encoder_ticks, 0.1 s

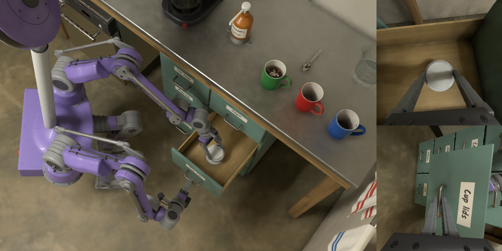R joints 30 54 159 70 86 -4, 432 -242 58, 43 77 -47, 34 34 88, 10. L joints -21 45 128 9 53 150, 560 -112 67, 31 -33 -89, -72 -70 1, 70. Torso joints 32. Camera 370 -714 1827, 4 39 -92, 100 -8 1
2394,2668,3858,2839,3028,1998,10,1809,2556,3505,2145,2654,3755,70,32

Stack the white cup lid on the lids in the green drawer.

2394,2669,3857,2837,3028,2003,0,1810,2575,3518,2146,2654,3754,67,32
